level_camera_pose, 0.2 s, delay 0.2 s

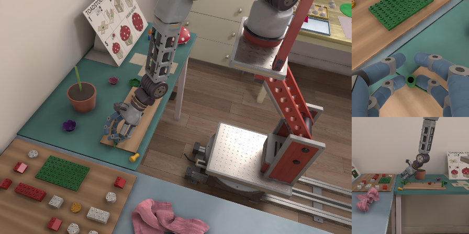R -167 867 636, -59 71 -38, -55 0 84, 10, tips 18 -13 146, 18 13 146, -18 15 146, -18 -14 146. Camera 938, 6 76 65, 100 -8 0
R458717409441571462445500584010t500500500i500500500m500500500r500500500

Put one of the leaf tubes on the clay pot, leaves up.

R458715409441571462445500584009i500499500m500498499r500502499
